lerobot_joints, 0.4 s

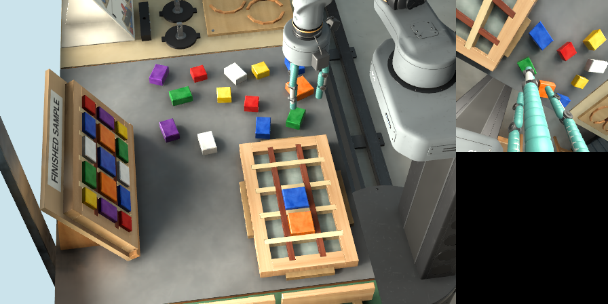R joints 82 -104 14 137 -8 33 -66, 311 -58 67, 0 1 -100, 98 -18 0, 64. Torso joints 762. Base. Camera 590 1051 1351, -5 -60 -80, -99 12 -2
{"j1.pos": 81.6, "j2.pos": -104.4, "j3.pos": 14.4, "j4.pos": 136.8, "j5.pos": -7.6, "j6.pos": 33.3, "j7.pos": -66.4, "grip.pos": 50, "t1.pos": 762.2, "forward.pos": 0.0, "left.pos": 0.0, "turn_left.pos": 0.0}

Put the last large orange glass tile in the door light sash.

{"j1.pos": 90.9, "j2.pos": -101.6, "j3.pos": 16.4, "j4.pos": 138.0, "j5.pos": -7.6, "j6.pos": 30.2, "j7.pos": -79.8, "grip.pos": 50, "t1.pos": 762.7, "forward.pos": -0.1, "left.pos": 0.2, "turn_left.pos": 0.0}
